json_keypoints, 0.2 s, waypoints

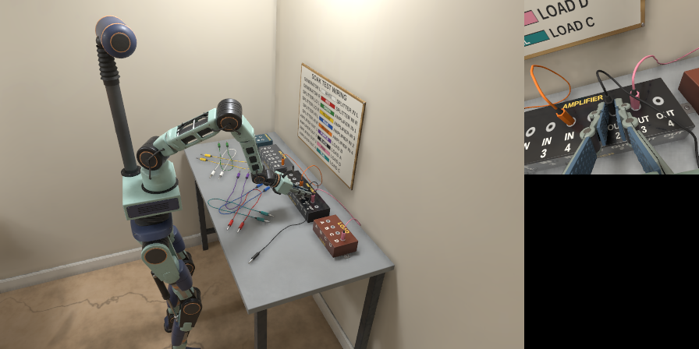R 667 -56 86, 83 4 -55, 5 -100 1, 14. Base. Camera 41 -1360 1098, 25 80 -54, 95 -30 0
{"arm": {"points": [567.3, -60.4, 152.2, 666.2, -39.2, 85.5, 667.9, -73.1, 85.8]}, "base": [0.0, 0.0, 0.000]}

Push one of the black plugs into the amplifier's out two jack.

{"arm": {"points": [569.6, -60.2, 154.4, 665.0, -29.8, 83.6, 667.8, -80.0, 83.6]}, "base": [-0.2, 0.0, -0.001]}
